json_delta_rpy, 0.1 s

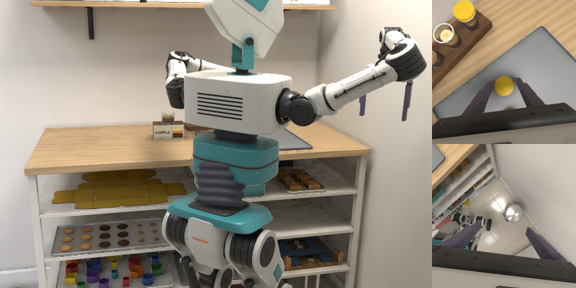R 340 -399 234, 0 0 -100, 0 -100 0, 128. L 595 275 45, 33 9 -94, 28 -96 0, 71. Base. Camera -1274 -777 560, 81 53 -27, 55 -84 1

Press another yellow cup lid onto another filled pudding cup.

{"left": {"position": {"x": 0.0, "y": 0.0, "z": -4.5}}}
